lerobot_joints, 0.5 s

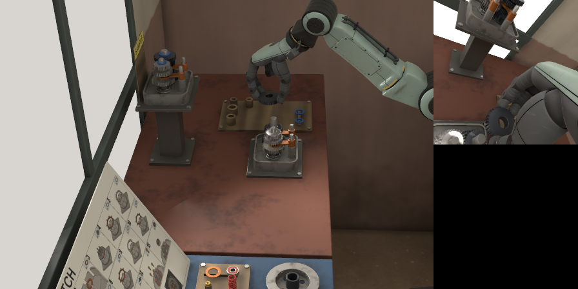R joints -15 4 126 -14 -95 19, 545 88 179, 1 0 -100, 99 -17 1, 44, tips 19 24 148, 31 87 150, 8 87 149, -13 52 68. Torso joints 757. Base. Camera -75 1550 1079, 39 -74 -55, -90 -44 -5
{"j1.pos": -14.6, "j2.pos": 3.7, "j3.pos": 126.1, "j4.pos": -14.3, "j5.pos": -94.8, "j6.pos": 18.7, "grip.pos": 38, "thumb_x.pos": 19.3, "thumb_y.pos": 23.8, "thumb_z.pos": 148.5, "index_x.pos": 31.1, "index_y.pos": 87.1, "index_z.pos": 150.3, "middle_x.pos": 7.5, "middle_y.pos": 87.1, "middle_z.pos": 149.3, "ring_x.pos": -13.4, "ring_y.pos": 52.1, "ring_z.pos": 67.7, "t1.pos": 757.3, "forward.pos": 0.0, "left.pos": 0.0, "turn_left.pos": 0.0}

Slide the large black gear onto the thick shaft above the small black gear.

{"j1.pos": -16.2, "j2.pos": 0.1, "j3.pos": 124.1, "j4.pos": -15.3, "j5.pos": -90.3, "j6.pos": 21.1, "grip.pos": 25, "thumb_x.pos": 19.9, "thumb_y.pos": 39.7, "thumb_z.pos": 145.5, "index_x.pos": 30.0, "index_y.pos": 78.7, "index_z.pos": 148.1, "middle_x.pos": 7.9, "middle_y.pos": 81.7, "middle_z.pos": 148.0, "ring_x.pos": -13.4, "ring_y.pos": 52.2, "ring_z.pos": 67.7, "t1.pos": 757.4, "forward.pos": 0.2, "left.pos": 0.0, "turn_left.pos": 0.0}
